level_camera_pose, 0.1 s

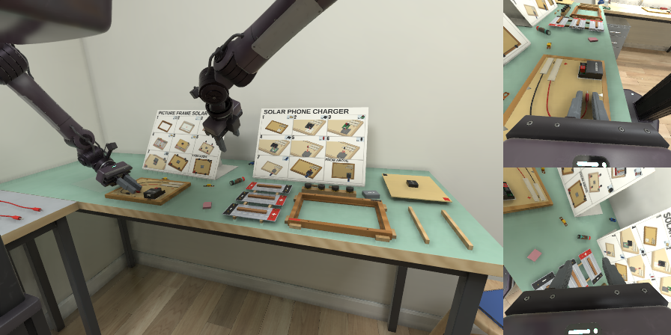R -73 150 745, 7 74 66, 58 -57 58, 57. L -426 328 824, 80 53 -27, -32 -1 -95, 17. Base. Camera 356, -1 31 95, 100 4 0
R482538436507574566558443558057 L394582456580553473468499405017 B500500500

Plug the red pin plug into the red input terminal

L394582456580553473468499405000
